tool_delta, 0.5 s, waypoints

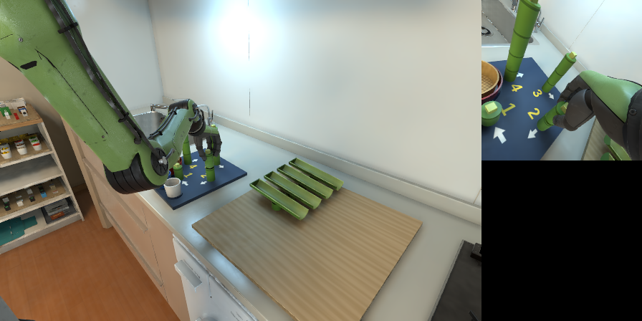R -130 415 806, 3 100 4, 43 -5 90, 24, tips 15 28 124, 21 67 125, 4 67 125, -12 61 122. Base. Camera 532, -1 48 88, 100 3 0

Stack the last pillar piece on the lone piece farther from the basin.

R498499513501500500486t501527490i499483494m501490497r500500500 B500500500
